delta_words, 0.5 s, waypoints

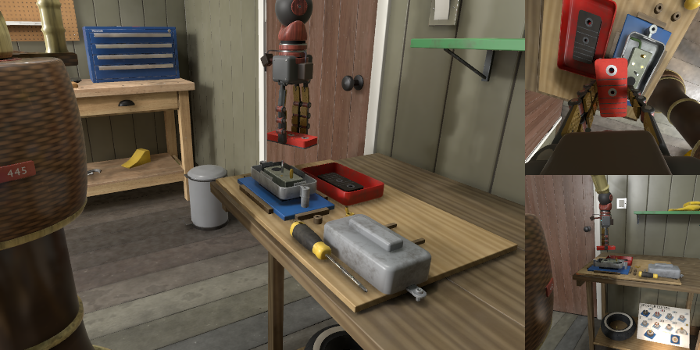R 69 220 904, 0 100 1, -66 1 -75, 55. Base. Camera 377, 0 34 94, 100 0 0

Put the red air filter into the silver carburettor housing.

R left 24 down 21 near 58 cw 22 close 5 B500500500
